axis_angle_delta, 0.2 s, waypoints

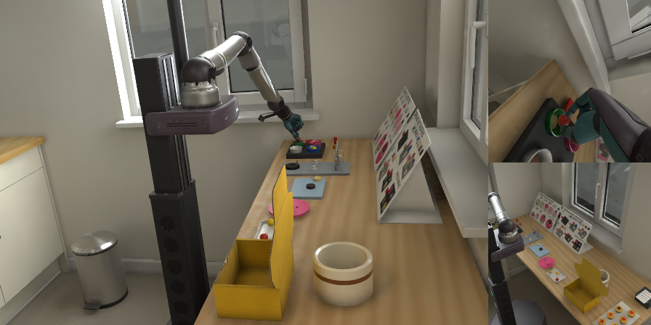R 257 652 67, 41 2 -91, -6 100 0, 8, tips 15 29 125, 16 62 126, 6 44 68, -10 41 61, -21 40 55. Base. Camera 692 -1524 719, -30 90 -32, 96 28 -10

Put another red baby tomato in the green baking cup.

position: 0.0 0.0 -1.5; rotation: -0.15 0.25 -0.96 0.3; gripper: 0.0; thumb: 0.1 0.6 -0.1; index: 0.1 -0.6 -0.1; middle: 0.0 0.0 0.0; ring: 0.0 0.0 0.0; little: 0.0 0.0 0.0
base: 0.0 0.0 0.0
